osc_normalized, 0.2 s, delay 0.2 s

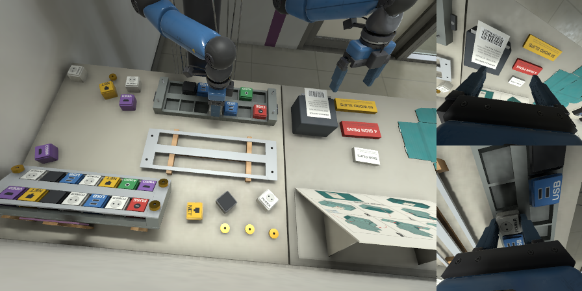R 394 -26 38, 0 0 -100, -97 26 0, 47. L 458 355 171, 23 8 -97, -1 100 8, 94. Base. Camera 796 -127 644, -39 12 -91, 18 98 6

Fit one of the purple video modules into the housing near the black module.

[-0.005, 0.001, 0.060, 0.000, 0.000, 0.000, -0.17, 0.000, 0.000, 0.000, 0.000, 0.000, 0.000, -1.00, 0.000, 0.000, 0.000]
